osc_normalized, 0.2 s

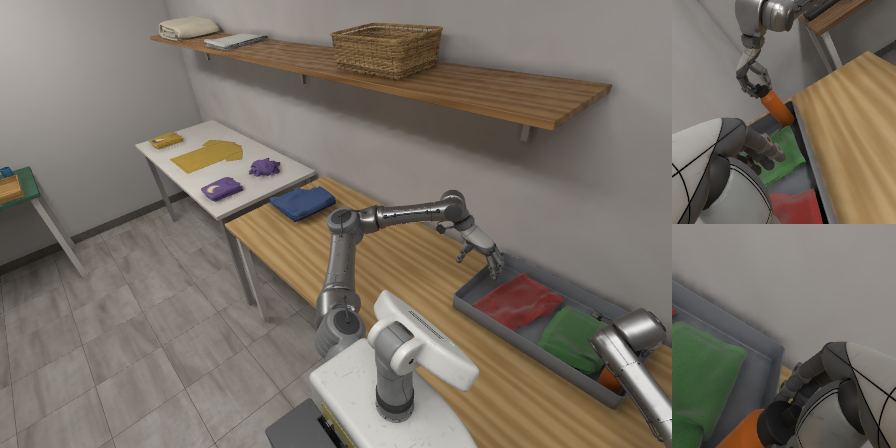R 750 -181 191, 4 0 -100, 99 -9 4, 36, tips 15 27 134, 25 79 136, 6 79 135, -11 73 131. L 642 241 273, 0 0 -100, -26 96 0, 104, tips 9 10 133, 25 -112 135, 6 -113 135, -12 -114 131. Base. Camera -186 -258 1131, 43 69 -58, 81 -58 -9

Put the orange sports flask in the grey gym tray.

[0.001, 0.000, -0.027, 0.000, 0.000, 0.000, 0.60, 0.000, 0.000, 0.000, 0.000, 0.000, 0.000, 0.000, 0.000, 0.000, 0.000, 0.000, 0.000, 0.000, 0.000, 0.000, 0.000, 0.000, 0.000, -1.00, 0.000, 0.000, 0.000, 0.000, 0.000, 0.000, 0.000, 0.000, 0.000, 0.000, 0.000, 0.000, 0.000, 0.000, 0.000]
